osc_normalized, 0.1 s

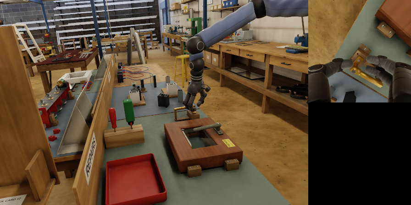R 671 -569 13, 5 -17 -98, 60 79 -10, 31, tips 0 -28 159, 15 26 160, -15 26 160. Base. Camera 615 600 494, 23 -91 -35, -97 -21 -9

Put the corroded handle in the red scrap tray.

[-0.029, 0.075, 0.080, 0.012, 0.013, 0.071, 0.55, 0.000, 0.000, 0.000, 0.000, 0.000, 0.000, 0.000, 0.000, 0.000, 0.000, 0.000, 0.000]
